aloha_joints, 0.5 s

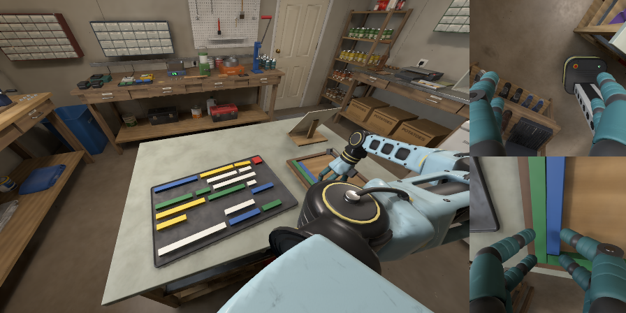R joints 84 133 -107 88 109 -72 69, 102 -638 81, 12 19 -97, -49 -84 -23, 28, tips 19 -22 131, 19 22 131, -19 22 131, -19 -22 131. L joints 69 82 -44 107 -85 115 -64, 393 411 304, 0 0 -100, 0 -100 0, 112, tips 19 66 131, 19 -66 131, -19 -66 131, -19 66 131. Torso joints 727. Base. Head -47 42. Camera 108 -62 614, 50 -55 -67, -73 -68 0
[1.211, 1.426, -0.772, 1.874, -1.482, 2.009, -1.123, 1.00, 0.019, 0.066, 0.131, 0.019, -0.066, 0.131, -0.019, -0.066, 0.131, -0.019, 0.066, 0.131, 1.459, 2.325, -1.871, 1.537, 1.897, -1.263, 1.203, 0.25, 0.019, -0.022, 0.131, 0.019, 0.022, 0.131, -0.019, 0.022, 0.131, -0.019, -0.022, 0.131, 0.727, 0.000, 0.000, 0.000, -0.825, 0.733]

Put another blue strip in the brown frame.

[1.207, 1.428, -0.775, 1.860, -1.487, 2.002, -1.139, 1.00, 0.019, 0.066, 0.131, 0.019, -0.066, 0.131, -0.019, -0.066, 0.131, -0.019, 0.066, 0.131, 1.451, 2.333, -1.862, 1.558, 1.892, -1.261, 1.217, 0.25, 0.019, -0.022, 0.131, 0.019, 0.022, 0.131, -0.019, 0.021, 0.131, -0.019, -0.022, 0.132, 0.727, 0.015, 0.018, 0.062, -0.824, 0.733]
